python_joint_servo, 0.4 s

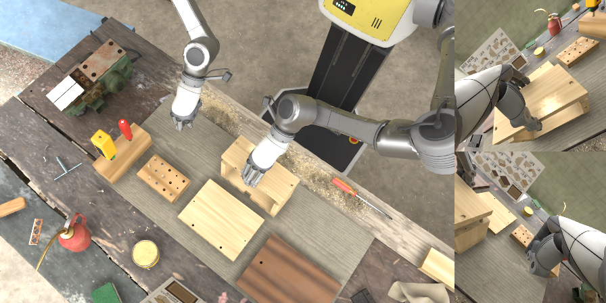R joints 82 69 -111 122 27 -45 95, 615 -227 984, 0 0 -100, 98 19 0, 0, tips 22 49 89, 18 53 135, 7 47 86, -11 43 74. L joints 92 37 -111 118 37 -67 119, 598 12 976, 0 1 -100, -100 4 0, 83, tips 10 0 134, 25 -99 136, 7 -100 135, -11 -100 131. Torso joints 810. Base. Camera 999 182 2055, -33 -23 -92, -61 79 2
right.servo_j([1.433, 1.198, -1.944, 2.133, 0.463, -0.791, 1.658])
right.gripper.move(0.000)
right.move_thumb(0.022, 0.049, 0.089)
right.move_index(0.018, 0.053, 0.135)
right.move_middle(0.007, 0.047, 0.086)
right.move_ring(-0.011, 0.043, 0.074)
left.servo_j([1.597, 0.645, -1.946, 2.059, 0.653, -1.165, 2.079])
left.gripper.move(0.083)
left.move_thumb(0.010, 0.000, 0.134)
left.move_index(0.025, -0.099, 0.136)
left.move_middle(0.007, -0.100, 0.135)
left.move_ring(-0.011, -0.100, 0.131)
torso.move(0.810)
base.move(0.000, 0.000, 0.000)

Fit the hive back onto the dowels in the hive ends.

right.move_thumb(0.022, 0.047, 0.087)
right.move_index(0.019, 0.052, 0.134)
right.move_middle(0.007, 0.047, 0.081)
right.move_ring(-0.010, 0.043, 0.071)
left.servo_j([1.582, 0.634, -1.947, 2.045, 0.645, -1.171, 2.086])
left.gripper.move(0.068)
left.move_thumb(0.010, -0.049, 0.128)
left.move_index(0.024, -0.071, 0.134)
left.move_middle(0.007, -0.083, 0.133)
left.move_ring(-0.011, -0.092, 0.131)
